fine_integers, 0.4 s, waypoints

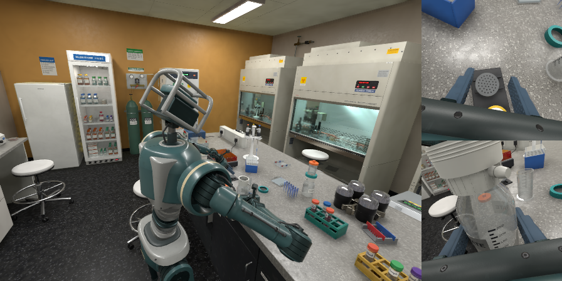R 448 -1 998, 40 88 -24, 91 -42 -1, 68. L 634 298 967, 64 -33 -70, -48 -88 -2, 57. Base. Camera -267 -674 1616, 55 78 -30, 82 -57 4
44821,-58,99754,-17316,-11004,-13470,6843,63367,29771,96674,26542,-6917,11300,5660,0,0,0

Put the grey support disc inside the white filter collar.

44810,-56,99810,-17306,-11000,-13479,5859,63807,29670,93153,26542,-6920,11288,5660,-17,3,-2
